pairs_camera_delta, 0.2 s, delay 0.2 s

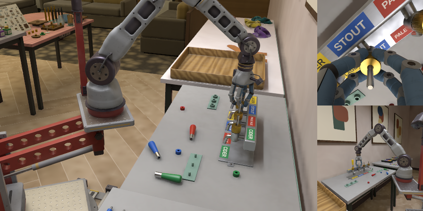R 343 -11 1325, -1 90 44, -82 24 -52, 4, tips 19 -10 147, 18 11 146, -18 11 146, -18 -9 146. Base. Camera 700, 2 -89 -45

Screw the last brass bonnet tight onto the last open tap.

position x=+1 y=-1 z=-1 rotation rx=+0.3 ry=+0.2 rz=+0.1 grip=+3 thumb thumb_x=+0 thumb_y=-1 thumb_z=+0 index index_x=+0 index_y=+1 index_z=+0 middle middle_x=+0 middle_y=+1 middle_z=+0 ring ring_x=+0 ring_y=-2 ring_z=+1 | base forward=+0 left=+0 turn_left=+0.0
